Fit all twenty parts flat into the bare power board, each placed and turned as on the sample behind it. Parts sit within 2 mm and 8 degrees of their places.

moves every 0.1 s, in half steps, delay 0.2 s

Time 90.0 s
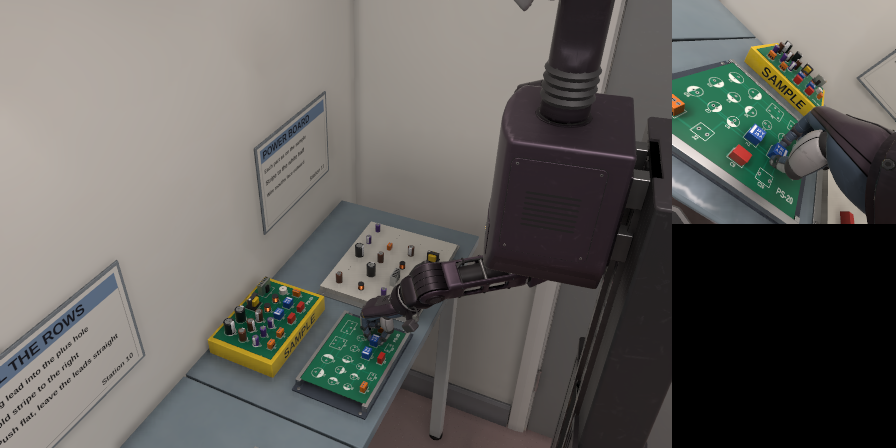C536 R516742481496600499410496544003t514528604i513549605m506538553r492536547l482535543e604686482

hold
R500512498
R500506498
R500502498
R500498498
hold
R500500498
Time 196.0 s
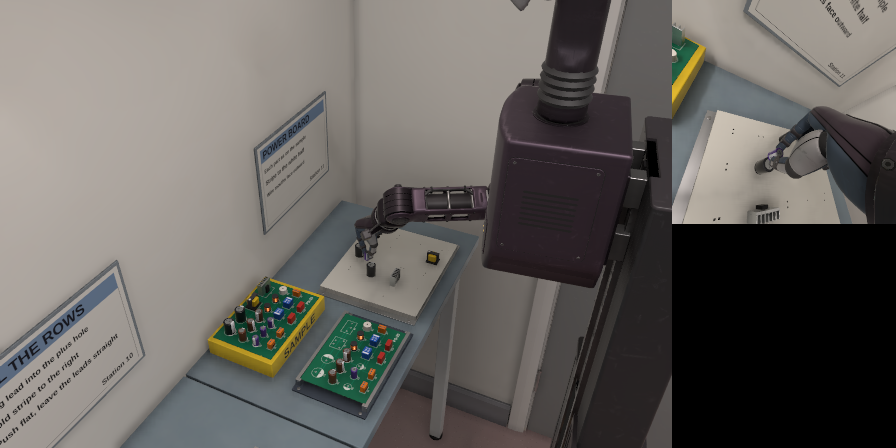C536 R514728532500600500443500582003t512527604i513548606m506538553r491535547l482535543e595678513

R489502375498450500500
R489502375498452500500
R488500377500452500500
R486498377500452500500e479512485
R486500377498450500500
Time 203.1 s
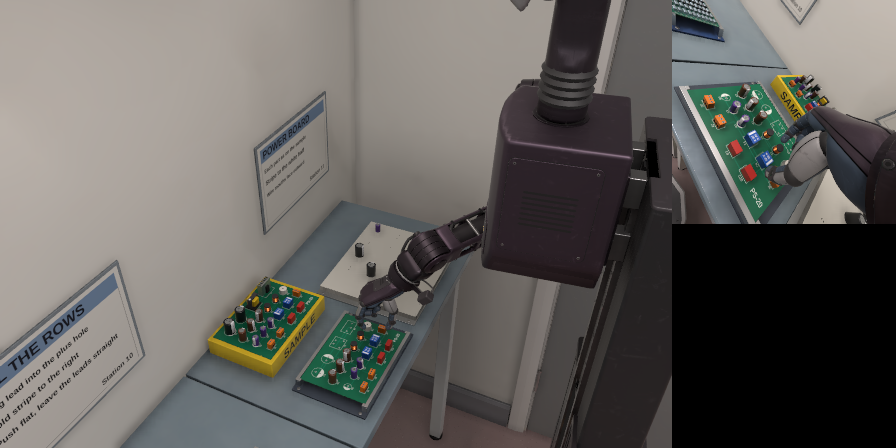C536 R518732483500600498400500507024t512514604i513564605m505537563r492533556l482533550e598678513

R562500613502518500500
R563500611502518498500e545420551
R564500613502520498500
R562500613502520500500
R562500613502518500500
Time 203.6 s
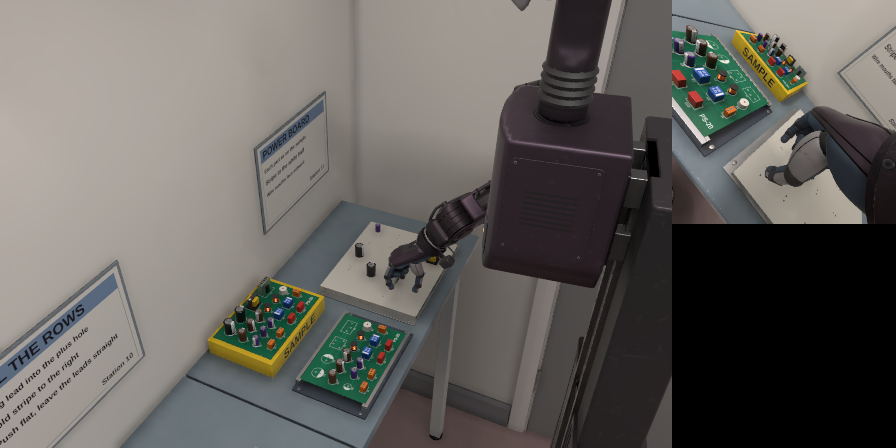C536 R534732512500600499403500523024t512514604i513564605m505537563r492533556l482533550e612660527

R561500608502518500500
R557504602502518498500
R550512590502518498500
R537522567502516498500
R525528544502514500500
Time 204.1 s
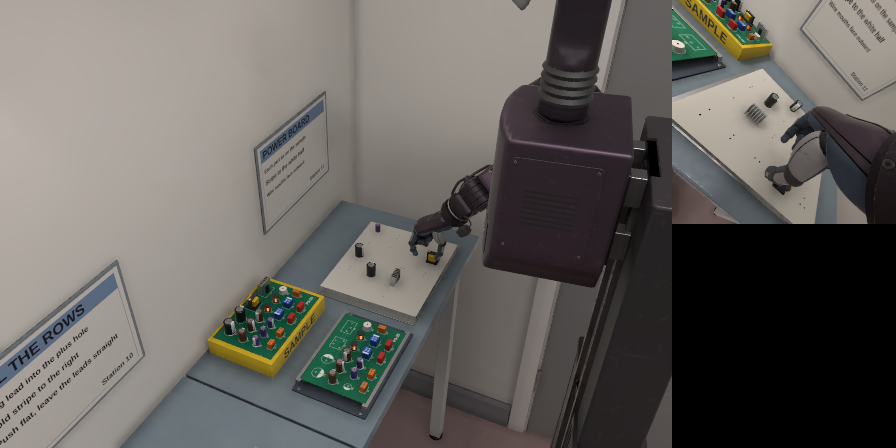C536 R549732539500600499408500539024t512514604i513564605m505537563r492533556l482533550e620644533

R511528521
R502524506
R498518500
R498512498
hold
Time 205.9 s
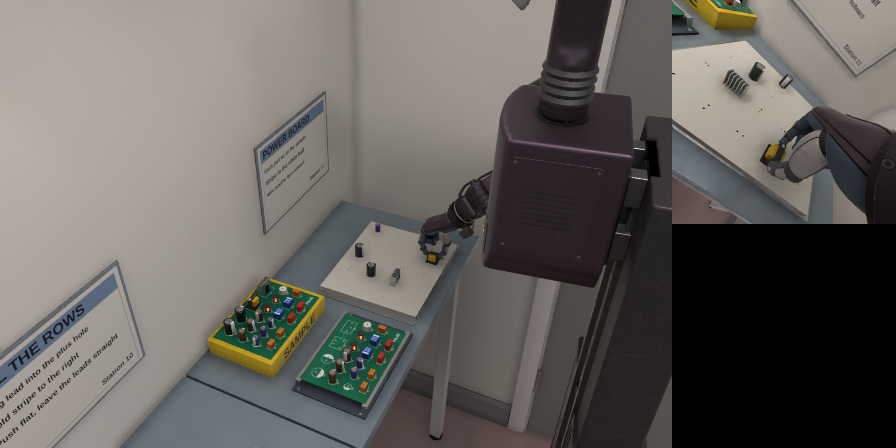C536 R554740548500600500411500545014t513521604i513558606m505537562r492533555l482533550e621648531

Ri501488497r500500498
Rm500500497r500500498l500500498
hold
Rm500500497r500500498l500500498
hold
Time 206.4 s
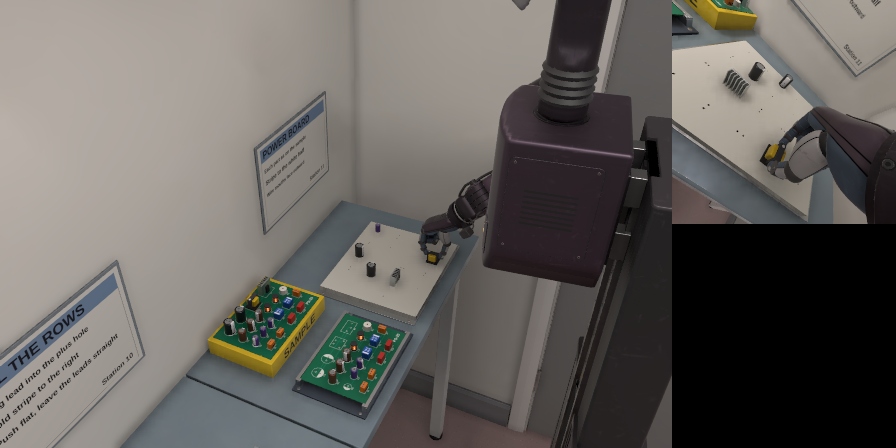C536 R554740548500600500411500545013t513521604i513557605m505537557r492533551l482533546e621648531

R498494498m500500498r500500498l500501498
R498486498
R498478498m500501498r500501498
R496470498500498500500
R489456487500486500500
R476446472500470500500
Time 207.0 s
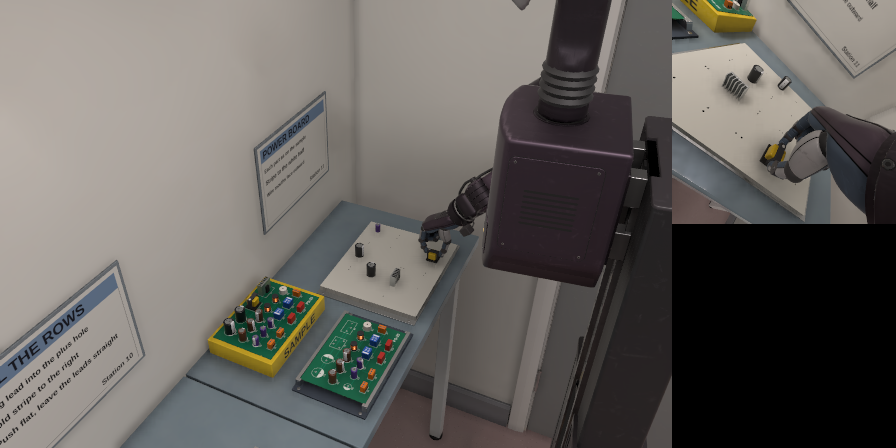C536 R553737547500600500411500545013t513521605i513557605m505537554r492533549l482534544e621646531

R454456447500454500500
R435472425500444500500
R420484408500440500500r500501499l500501499
R413492400500438498500e430526523
R409498397500438500500e431546511
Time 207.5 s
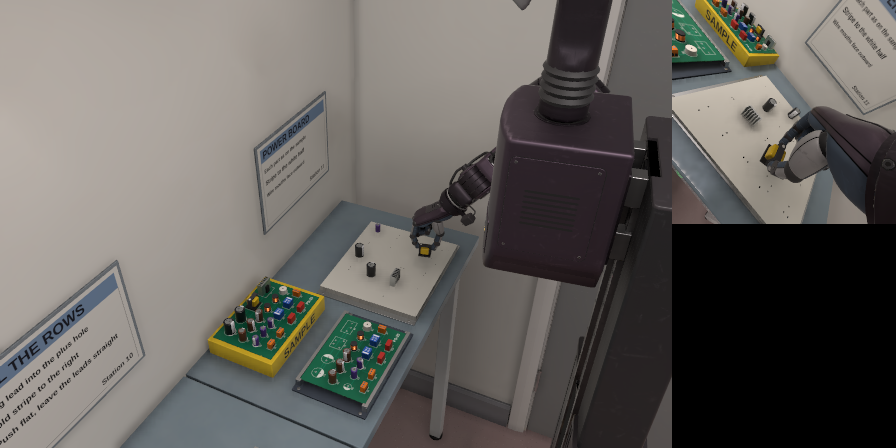C536 R545728538500600500402500519014t513521604i513557605m505538553r492534548l482534544e615636540

R409500393498438500500e423552505
R407498391498438500500r499501499
R405498389498436500500
R403500389500436500500
R407500391500436500500
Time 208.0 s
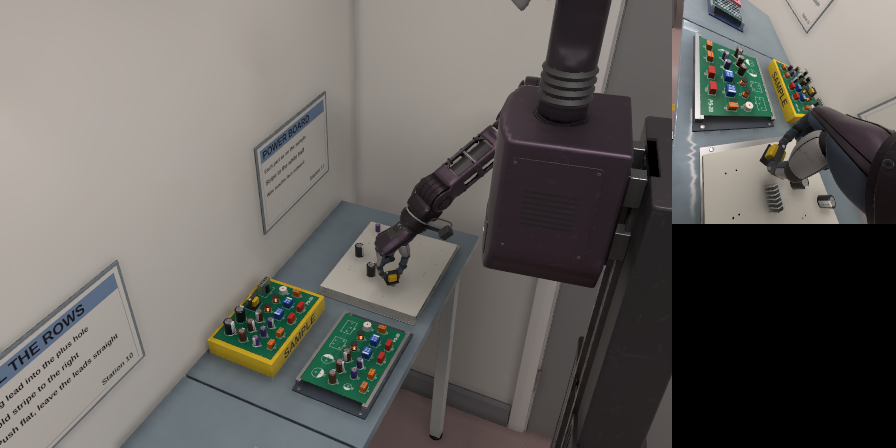C536 R524727513500600500406500467014t513521605i513557605m505538553r492535547l482535543e597646542

R413500398500436500500
R424504411500438500500
R443514432500446502500
R461522453498456502500
R482528475498474500500
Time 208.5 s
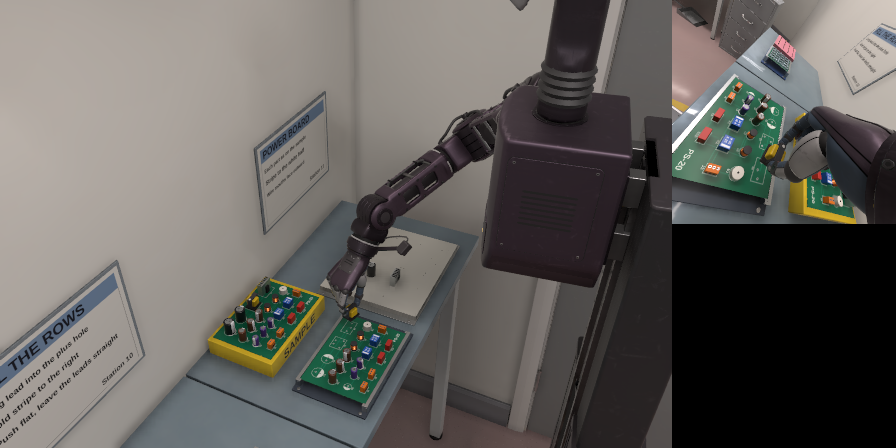C536 R502728487501600500437501422014t513521605i513557605m505538553r491536547l482535543e568658536

R493530489
R500526496
R502518498
R500510498502500502500
R500506498
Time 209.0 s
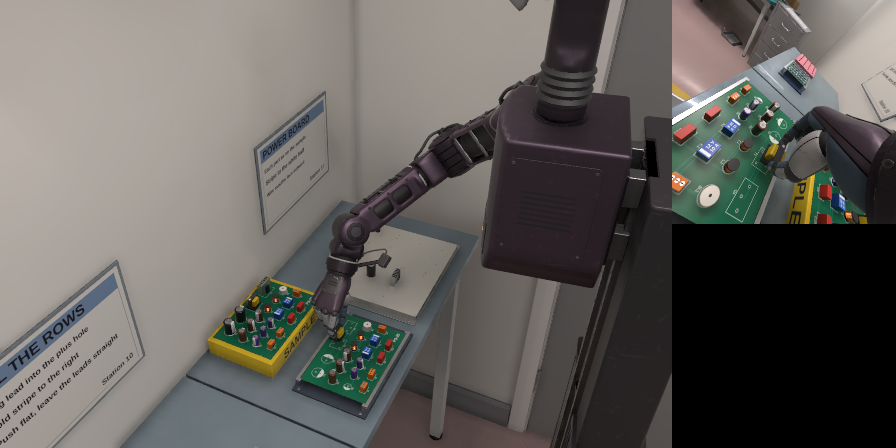C536 R497734481501600499454500411014t513521605i513557605m505538553r491536547l482535543e558662530

hold
hold
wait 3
R502502500498500500500
R502502500496498500500
R500504498
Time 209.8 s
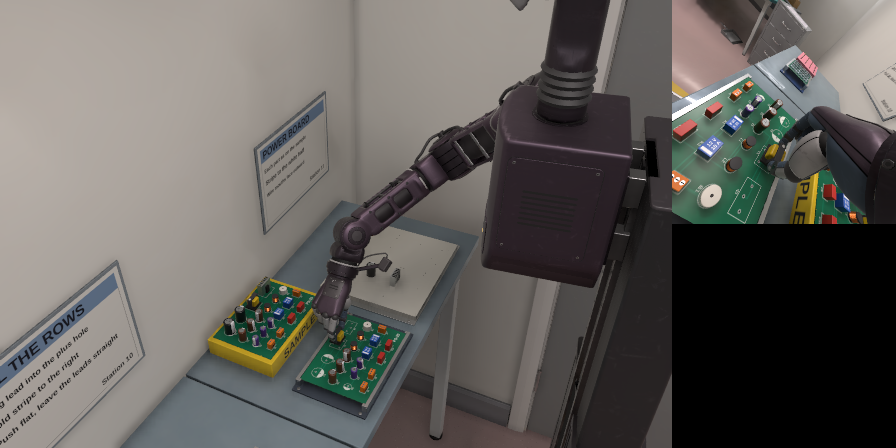C536 R497736481500600500454500411014t513521605i513557605m505538553r491536547l482535543e558663530

R500506496
R502504498
R504502500
R500500502
R496500500
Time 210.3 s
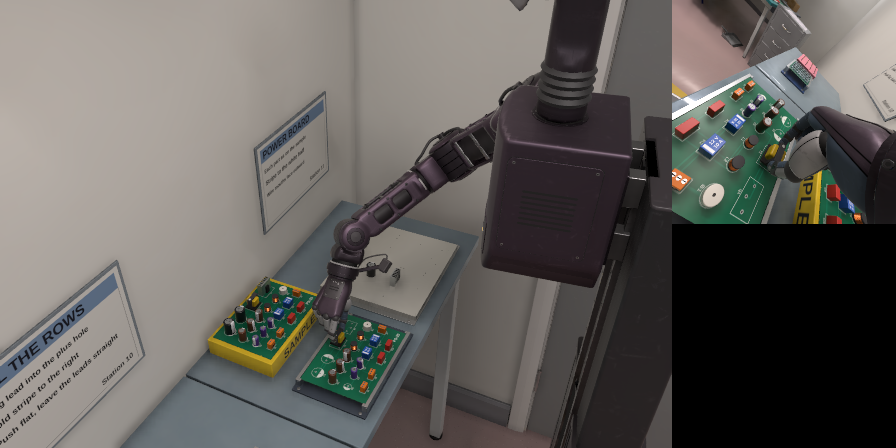C536 R497737481500600498455498411014t513521605i513557605m505538553r491536547l482535543e558663529

R496500496
R498500494
R500500494
R502500496
R502500500
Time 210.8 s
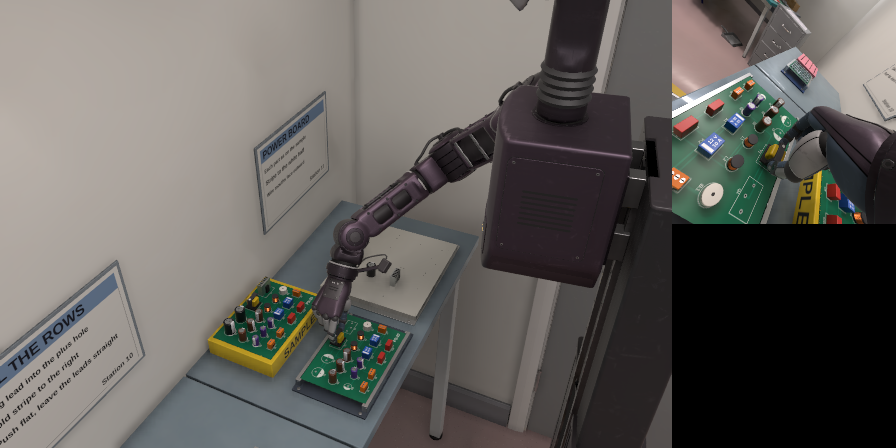C536 R497737481500600498455498411014t513521605i513557605m505538553r491536547l482535543e558664529

R502500502
R500500500
hold
R498500496
hold
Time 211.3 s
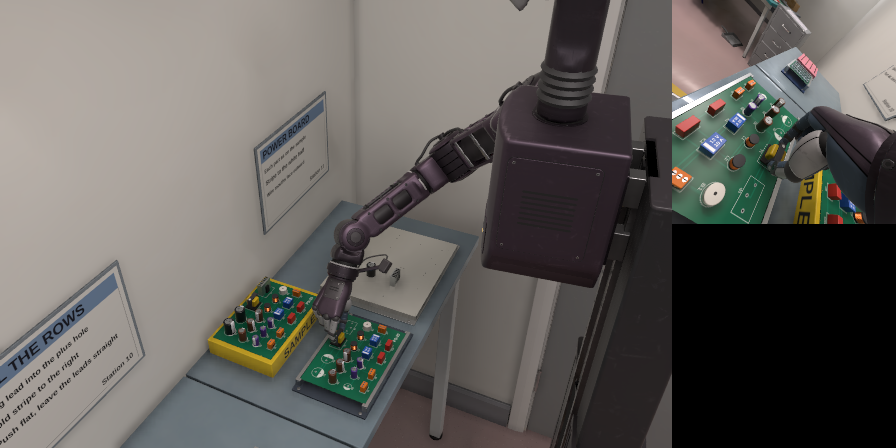C536 R497738481500600498455498411014t513521605i513557605m505538553r491536547l482535543e558664529

hold
hold
R500502498502500498500
R500506496
R500504496502500498500
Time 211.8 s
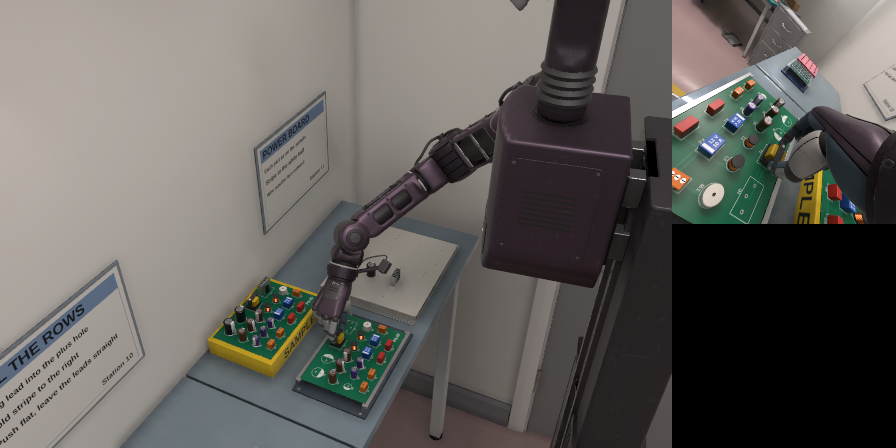C536 R497738481500600498455498411014t513521605i513557605m505538553r491536547l482535543e558664529

R500502498
hold
hold
Rt500510498i501491498
Rt500503499i500497499
Rt500499500i500501500
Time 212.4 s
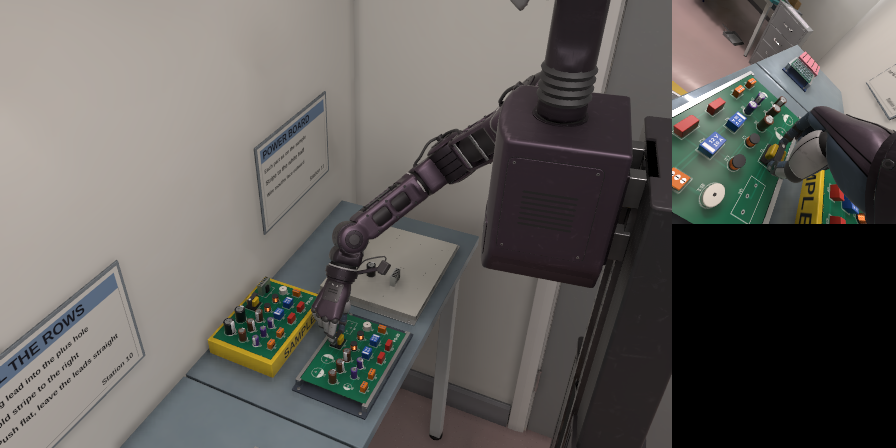C536 R497739481501600499455500411015t512520604i512558605m505538553r491536547l482535543e557664528

Rt500497500i500503500
Rt500495500i500505500
Rt500494500i500506500m500499504r500500503l500500502
Rt500497500i500503500m500500505r500499503l500499503
Rm500500505r500498506l501498505
Rm500500505r500500504l500499503
R500496498m500499504r500500502l500500503
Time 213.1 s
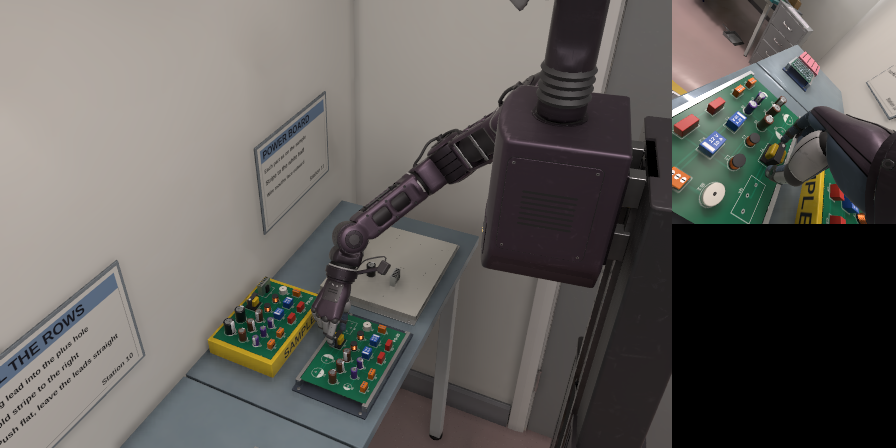C536 R497739481501600499455500411023t512515605i512564605m505537557r491535549l482534545e557664528

R500490498m500499504r500500502l500500501
R500484498m500500502r500500502l500500501
R502480500l500500501
R507476515500506500500r500500502
R512474533500514500500l501500501
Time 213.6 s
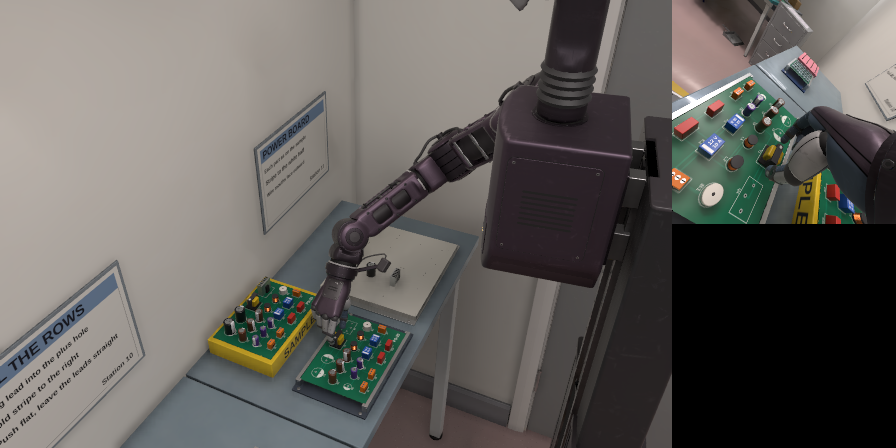C536 R497737481501600499455500411022t512515605i512563606m505536562r491534554l481533549e557663529

R522478562500522500500
R532486586500526500500
R541494609500528500500l500499501
R546498621500530500500
R547500630502530500500
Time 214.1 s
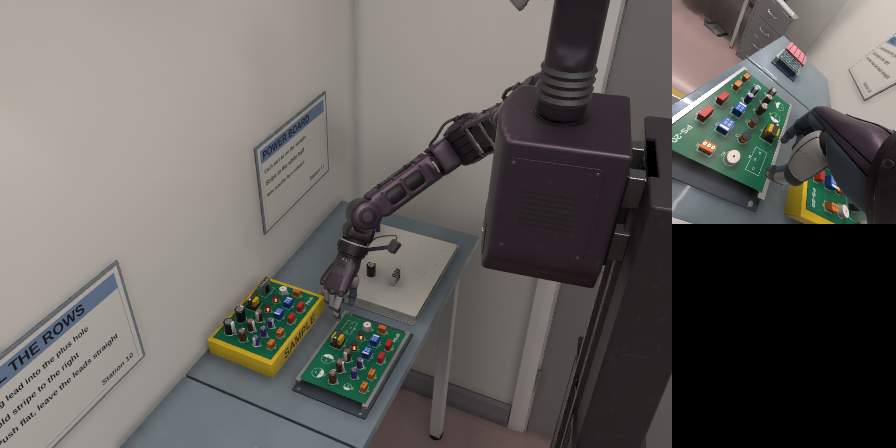C536 R502732496501600499442500419022t512515605i512563606m505537562r491534556l482533550e566658536

R545500627502530500500
R542504619502530500500
R537508603502528500500e535480510
R527516576502524500500e522492504
R517522551500520500500e510504497
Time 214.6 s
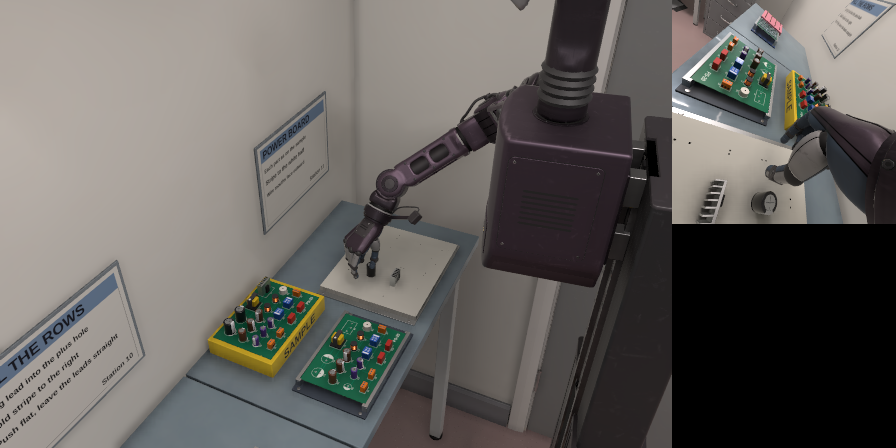C536 R513732527500600500423500436022t512515605i512563606m505537562r491534556l482532550e581650543

R508526523500512500500
R504524506
R500516498
R500510496
hold
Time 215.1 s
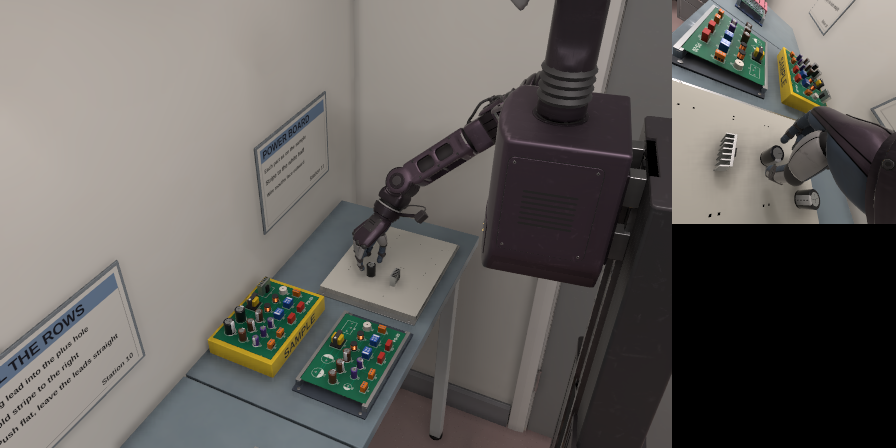C536 R516738536500600500416500446022t512515605i512563606m505537562r491534556l482532550e584651542

hold
R498500498
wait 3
R500498498t500505500i500494500
hold
Rt500505500i500494500
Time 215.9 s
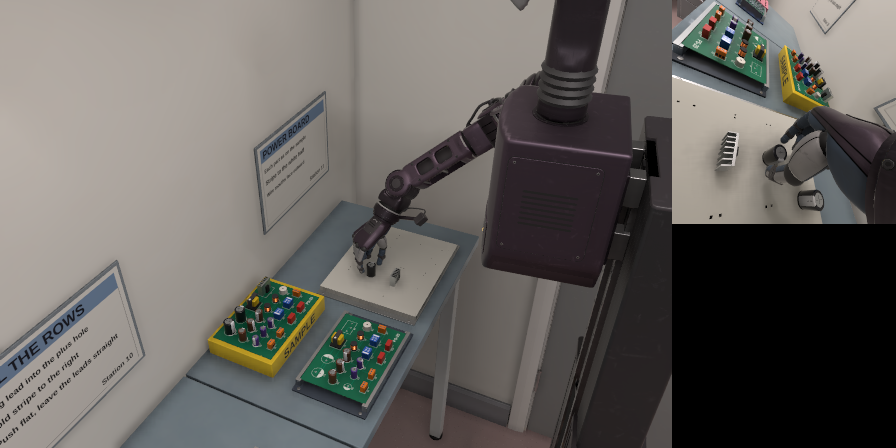C536 R516739536500600500416500446021t512516605i512562606m505537562r491534556l482532550e583652541

Rt500505500i500494500
Rt500504500i500494500
Rt500504500i500494500
Rt500502500i500497500
Rt501504499i501494498l501500499
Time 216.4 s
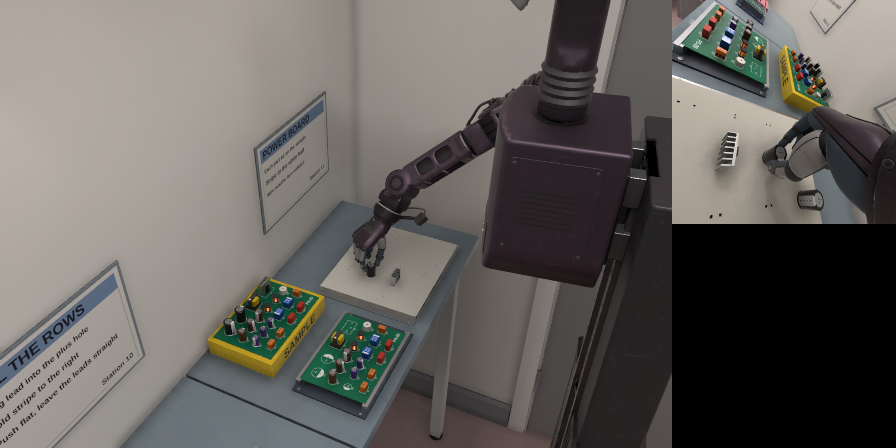C536 R516739536500600500416500446011t513522605i513554606m505537562r491534556l482532550e583652541

Rt501509498i502490497m500500498r500500498l501500498
Rt501513496i502488495m500500497
Ri502489496r500500497l501500498
Rt501514496i502488496m500500497l501500498
Rr500500498
Rt501513497m500500497r500500498l500500498
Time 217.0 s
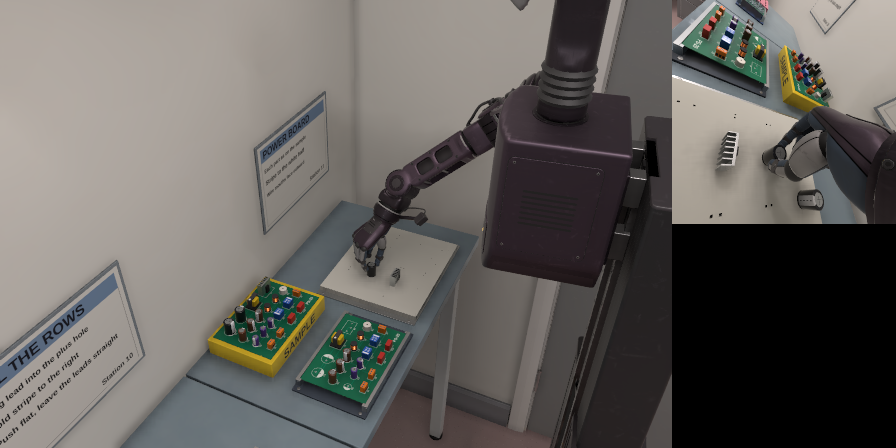C536 R516739536500600500416500446009t513523604i513552605m505537560r492534554l483532548e583652541

hold
Rm500500497r500500498l500500498
R500496498
R500492498m500500498r500500498l500501498
R500486498
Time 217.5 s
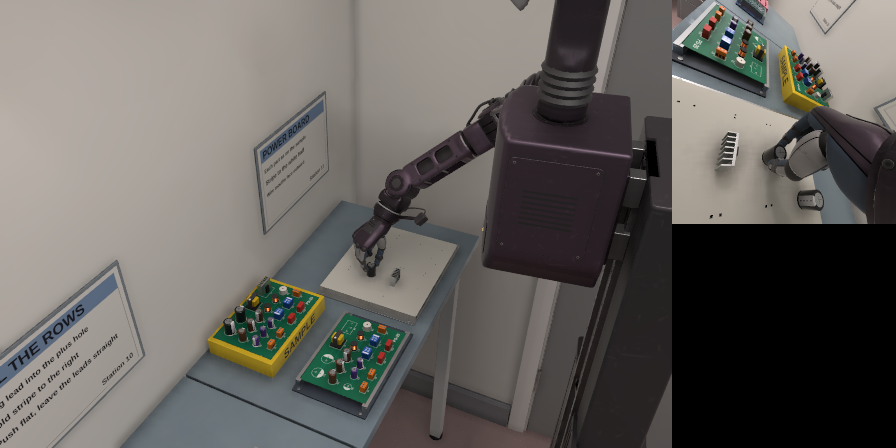C536 R516739536500600500416500446009t512524605i514553605m505537555r492534551l482533545e583652541

R500480498m500501498r500501498
R500470498
R500458498
R495454490
R490458475
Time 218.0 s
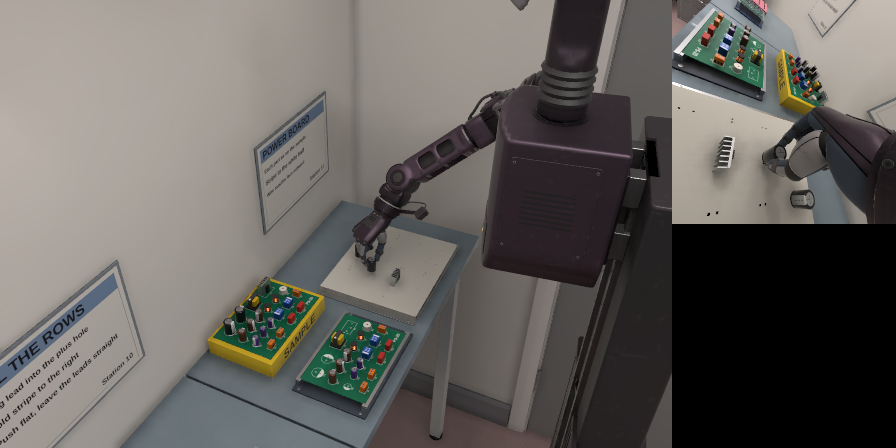C536 R516734536500600500416500446009t512524605i514553605m505538553r492535548l482534544e585649543

R481470453
R471480424t502513496r500501499l500501499
R463488399
R456494383
R453498374
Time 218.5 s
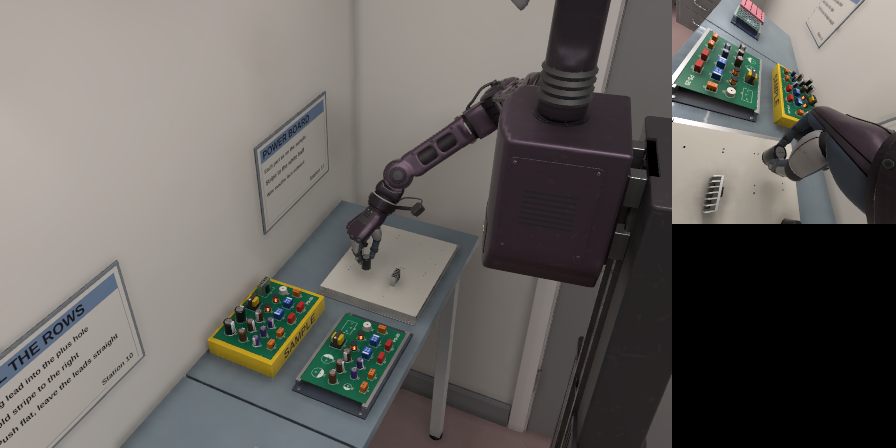C536 R511726522501600500416500446009t513524604i514553605m505538553r492535548l482534543e583645545

R451498372
R451498370
R453500372
R454502377
R458504389
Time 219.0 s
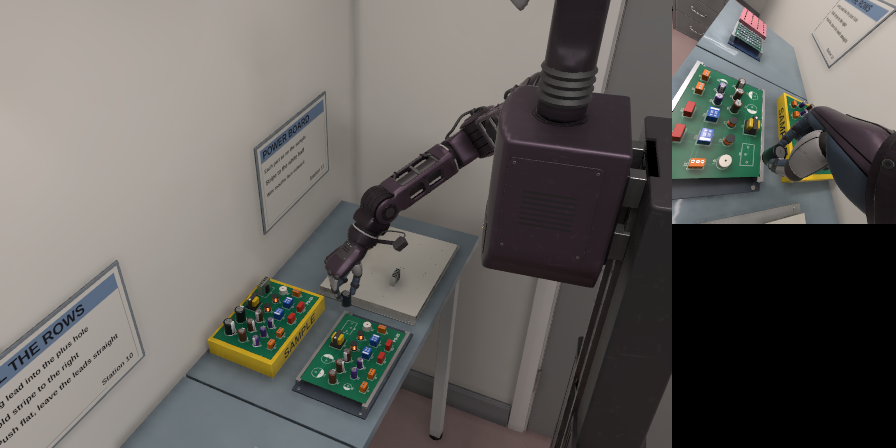C536 R500726494501600500416500446009t513524604i514553605m505538553r492535547l482534543e574656539

R466510409
R476520436
R487528461
R495534484
R500530496
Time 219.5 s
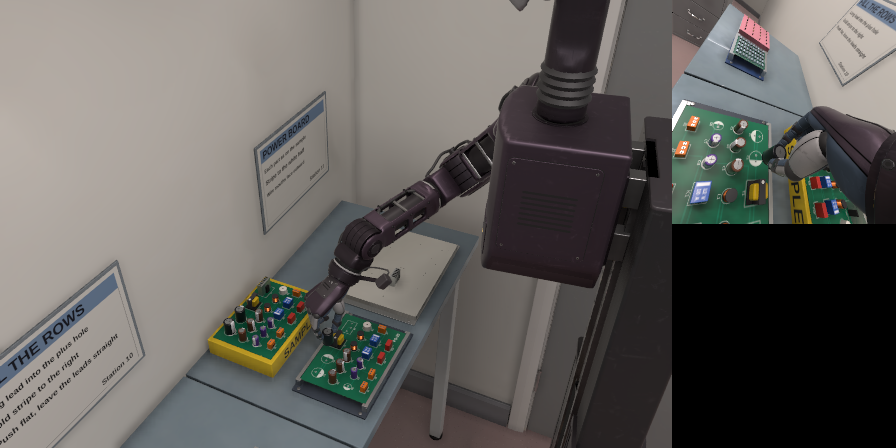C536 R492729472501600500416500446009t513524604i514553605m505538553r492535547l482534543e563670525

R502522500
R500514498
R500510498
hold
hold
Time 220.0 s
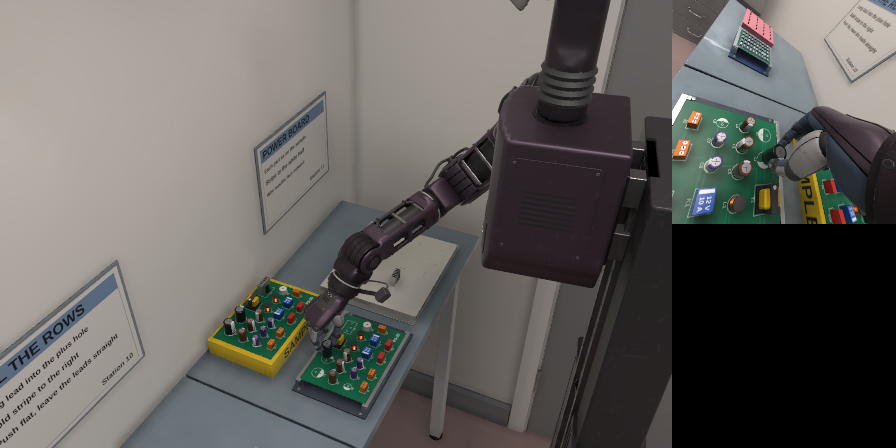C536 R491735471500600500416500446009t513524604i514553605m505538553r492535547l482534543e562672521

hold
hold
Rt503512496i501487496r499501499l500501500
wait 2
R498504498500504500500
R496510496500506498500t500512497
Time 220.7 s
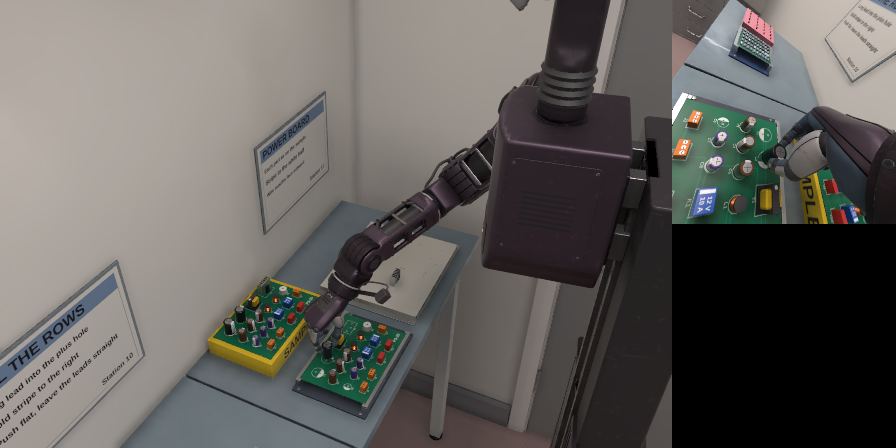C536 R491735471500600500416500446009t514524604i513553605m505538553r491536547l482535543e562672521

R500508498
R504504500500502500500
R502500502
R498500500
R496502498
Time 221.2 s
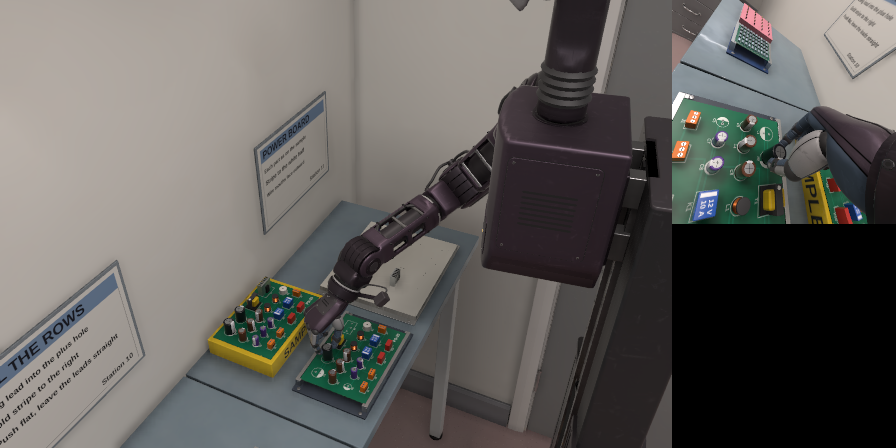C536 R492736471501600500414501448009t514524604i513553605m505538553r491536547l481535543e563673520

R496502496
R498502496
R502502496
R504502498
Rt499512497
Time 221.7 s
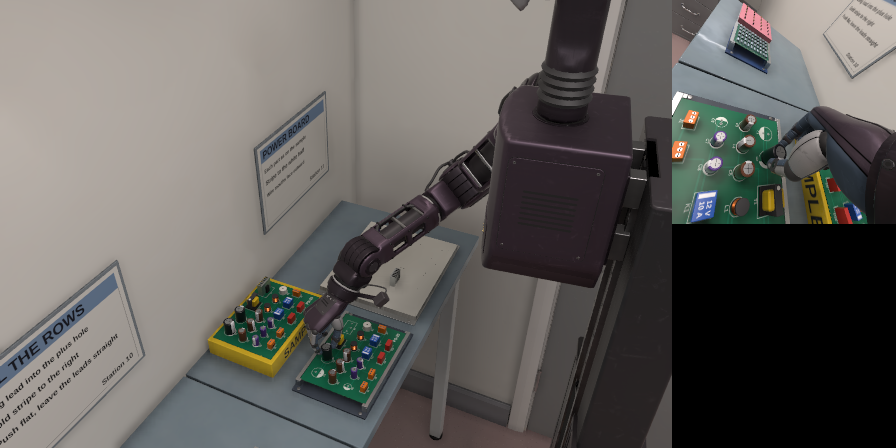C536 R491736471501600499414501448009t514523604i513553605m505538553r491536547l481535543e562673520

R500502500
hold
R498504498
hold
hold
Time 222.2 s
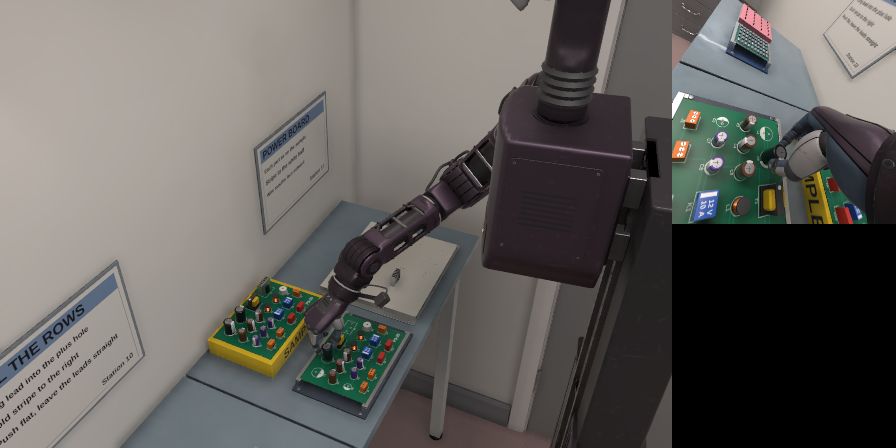C536 R491736471501600499414500448009t513523604i513553605m505538553r491536547l481535543e563673520

R500502500
hold
hold
hold
R502500496504498504500
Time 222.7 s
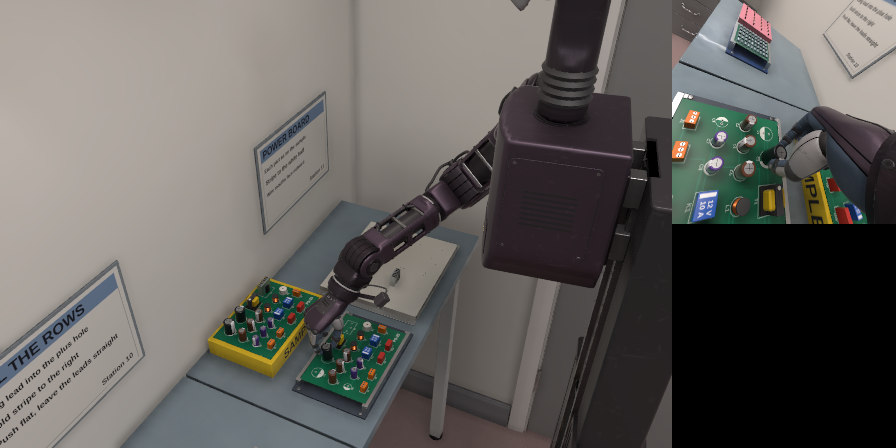C536 R491737471501600499414500448009t513523604i513553605m505538553r491536547l481535543e563673520

R504496494505498510500
R502494496505498508500
R500496500
hold
hold
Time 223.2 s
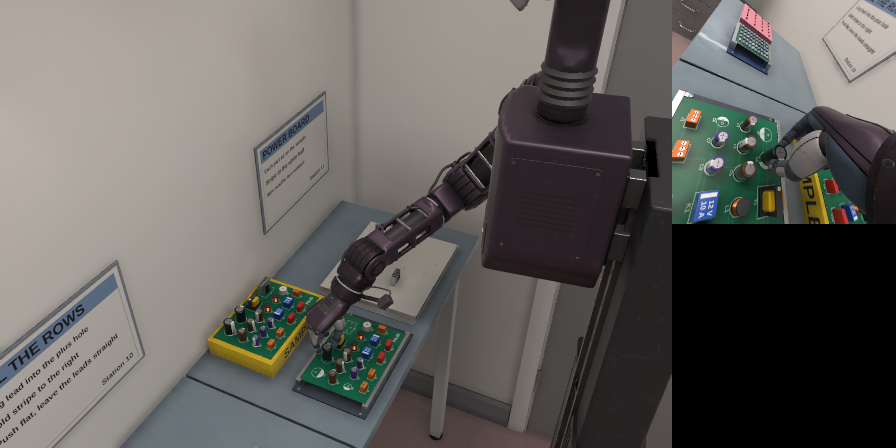C536 R491736470497600502415498448009t512523604i513553605m505538553r491536547l481535543e564674519

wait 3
R498502498498502498500
R496504498494502496500
R500502498
R504502500498500498500
R504502500500500498500
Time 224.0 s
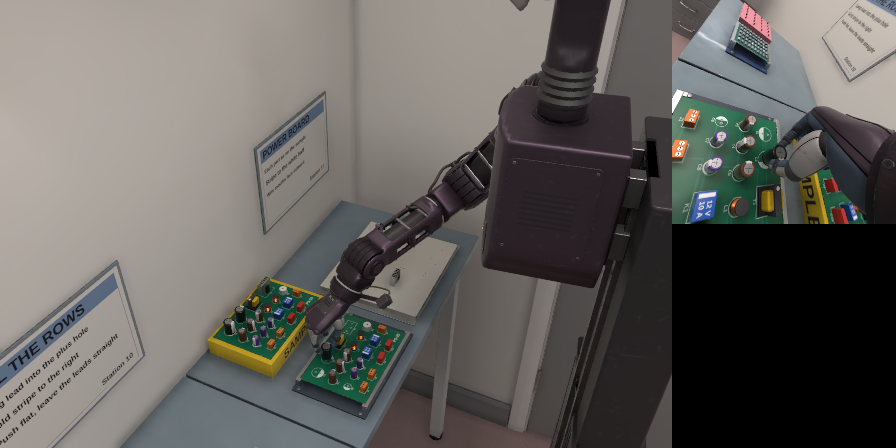C536 R491736470498600501415498448009t512523604i513553605m505538553r491536547l481535543e564674519

R498502500
R494502498t502513496
R494500496
R498500496
R502500496
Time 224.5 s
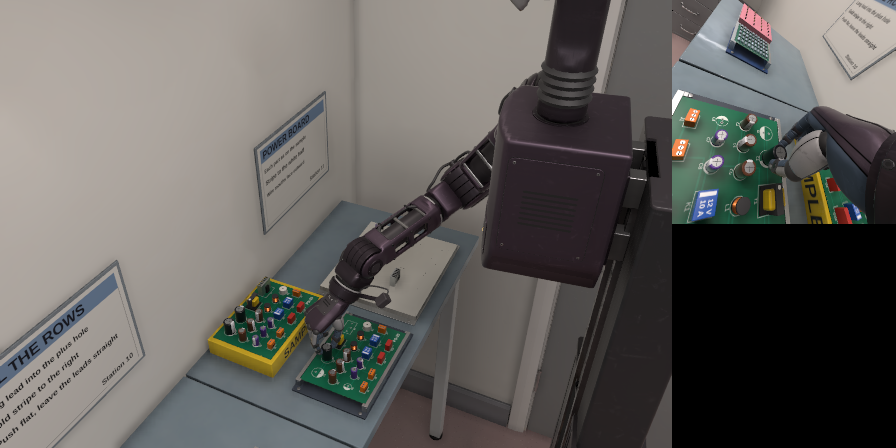C536 R491737471499600500415499448009t512523604i513553605m505538553r491536547l481535543e563674520

R504500498t501511497
R504500500i502488496
R500500500
hold
hold
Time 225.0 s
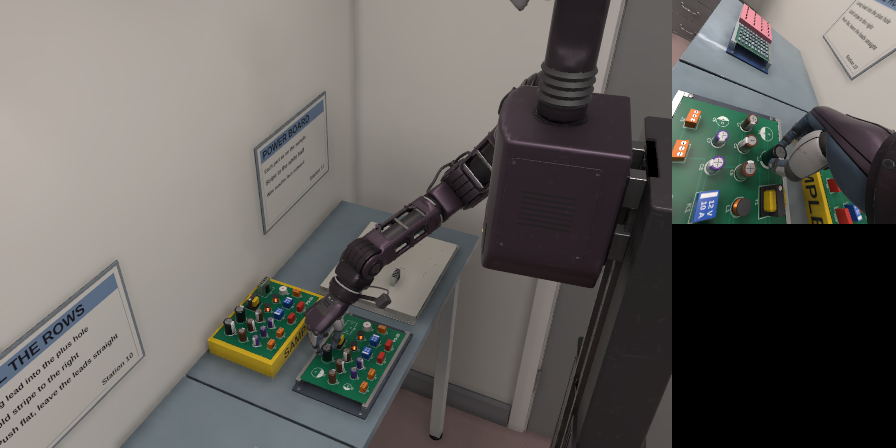C536 R491737471499600500415499448008t513524604i513552605m505538553r491536547l482535543e563674520

hold
hold
R500504498498500500500
R500506500494502502500
hold
hold
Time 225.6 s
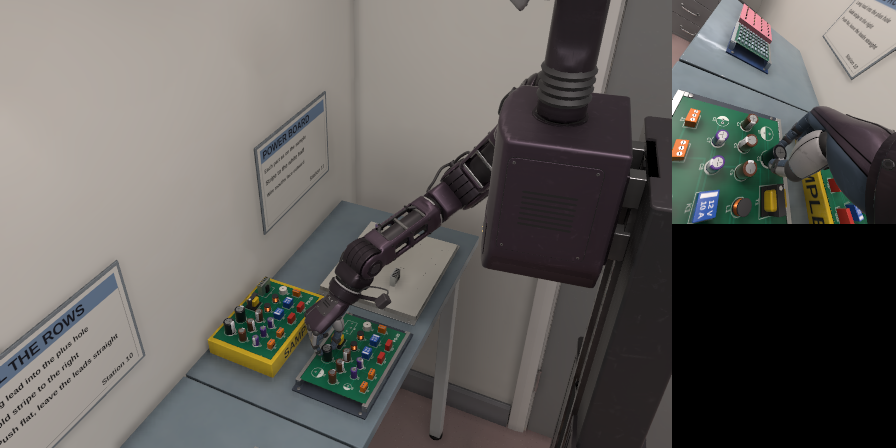C536 R491737470499600499415499448009t513523604i513552605m505538553r491536547l482535543e563674520

hold
Rt500506498i501493498
Rt500501500i500499500
Rt500498500i500502500
Rt500496500i500504500
Rt500495500i500508500m500500502r500500501l500500501
